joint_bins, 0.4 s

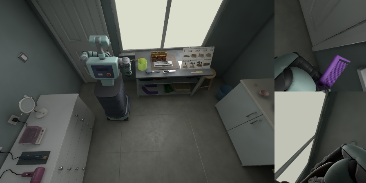R joints 25 4 -18 48 11 125 -103, 500 -297 783, 55 -83 11, -6 10 99, 6, tips 14 30 105, 19 47 107, 4 48 106. L joints 73 40 -81 103 55 -73 -127, 553 25 807, 66 -65 -38, -2 -52 85, 0, tips 13 -32 104, 18 -41 105, 3 -42 105. Torso joints 205. Base. Camera -927 -440 1996, 57 5 -82, 3 -100 -4

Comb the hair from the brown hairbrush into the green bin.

128 128 128 128 128 128 128 43 128 121 129 128 136 129 128 133 129 128 128 128 128 128 128 128 0 128 128 128 128 128 128 128 128 128 128 128 128 128
